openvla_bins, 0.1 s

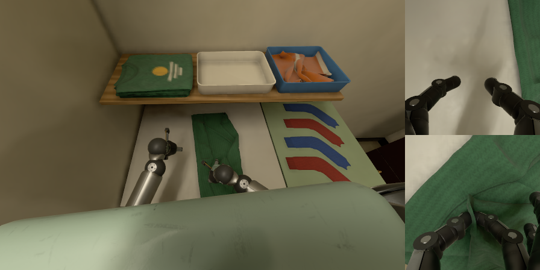R 57 216 783, -13 26 96, 55 -79 29, 0, tips 0 -9 145, 23 78 145, 0 6 148, -23 78 145. L -165 76 778, 3 12 99, 100 7 -3, 30, tips 0 25 145, 23 -103 129, 0 -23 146, -23 -102 129. Base. Head -6 59. Camera 1597, 0 -52 -86

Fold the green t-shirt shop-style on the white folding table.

126 131 131 127 128 128 0 128 128 128 128 128 128 128 128 128 128 128 128 128 128 128 128 128 128 61 128 128 128 128 128 128 128 128 128 128 128 128 128 128 128 128 128
